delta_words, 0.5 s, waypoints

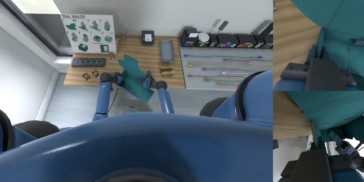R 9 728 402, -72 46 52, -59 -1 -81, 7. L -125 745 416, 30 83 47, 85 -1 -53, 23. Base. Camera 1562, 0 93 37, 100 0 0

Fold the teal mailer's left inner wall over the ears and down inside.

R left 2 down 2 tipaway 0 close 7 L left 4 up 14 near 3 tipaway 16 tipright 9 close 2 B500500500
